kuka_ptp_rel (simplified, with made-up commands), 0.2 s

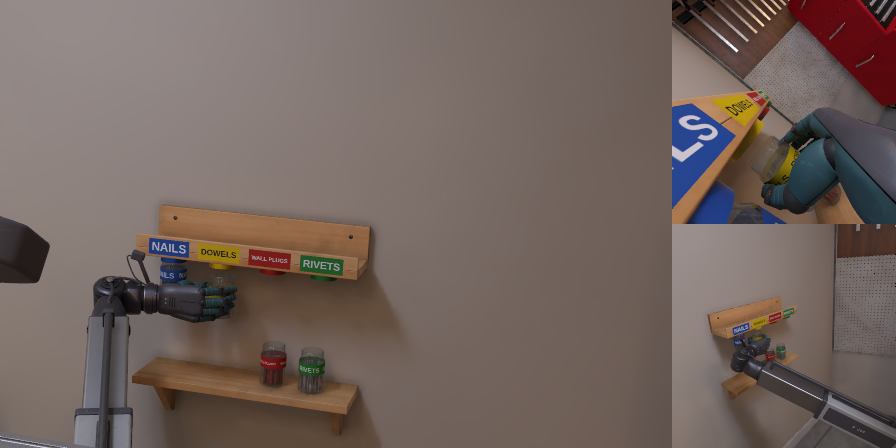R joints -26 114 230 -91 -94 156, 746 81 1109, 85 -52 0, -52 -85 0, 50, tips 15 13 123, 21 77 123, 4 78 123, -13 78 120, -28 74 107. Torso joints 302. Base. Camera -980 -524 1588, 96 20 -17, 22 -97 7

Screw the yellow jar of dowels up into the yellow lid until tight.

PTP_REL {A1 -0.03, A2 0.80, A3 4.7, A4 -0.06, A5 -0.01, A6 -0.80}
GRIP(34.7)
SET_little({little_x -0.2, little_y 1.7, little_z -0.1})
